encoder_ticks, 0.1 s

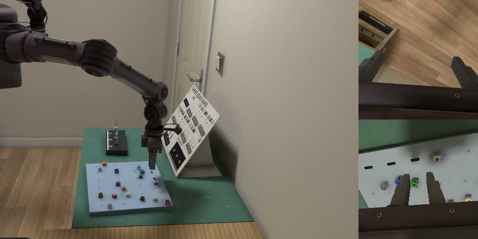R joints 95 60 -126 80 -59 8 -41, 481 -436 84, 0 0 -100, -46 -89 0, 25. L joints 3 121 0 127 -72 26 131, 350 373 320, 0 0 -100, 0 100 0, 110. Torso joints 809. Base. Camera -267 -1477 764, 59 72 -36, 79 -61 8
3130,2734,610,2958,1380,2138,1578,25,2083,3429,2045,3495,1229,2348,3533,110,809,0,0,2048

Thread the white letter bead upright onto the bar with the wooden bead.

3069,2753,656,2901,1385,2135,1518,25,2082,3431,2045,3495,1230,2349,3533,110,809,0,0,2048
